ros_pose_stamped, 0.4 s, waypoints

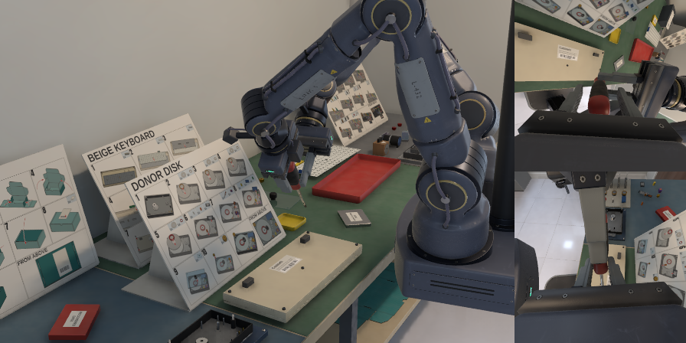R 391 97 253, 1 71 -71, 100 -1 1, 26. L 391 126 278, -1 -67 -75, 0 -75 67, 62. Base. Camera -45 1360 754, 36 -87 -34, -93 -37 -2
right_pose: {position: {x: 0.3911, y: 0.0967, z: 0.2534}, orientation: {x: -0.654, y: -0.653, z: -0.273, w: 0.266}}
right_gripper: {position: 0.0263}
left_pose: {position: {x: 0.3915, y: 0.1259, z: 0.2782}, orientation: {x: 0.934, y: -0.002, z: -0.004, w: 0.356}}
left_gripper: {position: 0.0616}
base: {forward: 0.0000, left: 0.0000, turn_left: 0.000}

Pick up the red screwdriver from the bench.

right_pose: {position: {x: 0.3912, y: 0.0966, z: 0.2533}, orientation: {x: -0.654, y: -0.653, z: -0.273, w: 0.266}}
right_gripper: {position: 0.0001}
left_pose: {position: {x: 0.3912, y: 0.1049, z: 0.2549}, orientation: {x: 0.936, y: -0.003, z: -0.001, w: 0.353}}
left_gripper: {position: 0.0216}
